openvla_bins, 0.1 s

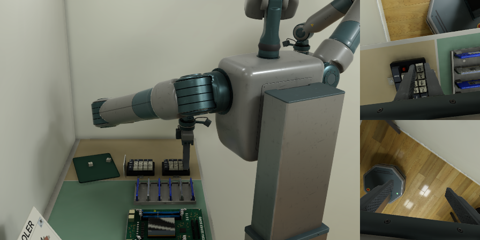R 506 -126 1830, -2 93 38, 89 -15 43, 128. L 25 186 1767, -2 93 38, 5 38 -92, 23. Base. Camera 889, 2 -93 -38

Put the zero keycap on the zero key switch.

128 128 128 128 128 128 255 129 127 128 128 128 128 65 128 128 128
